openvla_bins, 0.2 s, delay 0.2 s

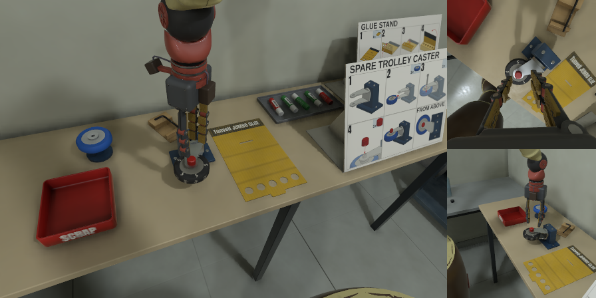R -73 -17 592, -6 69 72, 40 -64 66, 45. Base. Camera 562, 6 -69 -72

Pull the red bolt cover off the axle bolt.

127 140 138 128 128 128 63 128 128 128
